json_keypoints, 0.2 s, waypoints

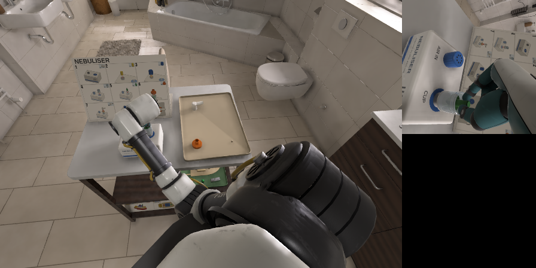R 532 -253 151, 16 -45 -88, 90 43 -6, 1, tips 15 34 124, 16 55 126, 6 45 64, -10 43 56, -22 42 51. Base. Head -47 52. Camera 43 -58 701, 42 -45 -79, -73 -68 0
{"arm": {"points": [513.5, -198.9, 256.1, 522.6, -258.0, 151.5, 541.8, -248.8, 150.2], "thumb": [15.0, 33.8, 123.6], "index": [16.0, 55.5, 125.8], "middle": [6.4, 44.7, 63.5], "ring": [-10.3, 42.8, 56.5], "little": [-22.0, 41.8, 51.2]}, "base": [0.0, 0.0, 0.000], "head": [-0.820, 0.906]}

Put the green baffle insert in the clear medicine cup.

{"arm": {"points": [513.7, -199.3, 259.3, 521.6, -259.1, 154.8, 543.4, -248.6, 153.3], "thumb": [15.0, 30.8, 123.6], "index": [16.0, 58.4, 125.8], "middle": [6.4, 43.9, 63.4], "ring": [-10.4, 42.8, 57.0], "little": [-21.6, 41.8, 51.2]}, "base": [0.1, 0.2, 0.001]}
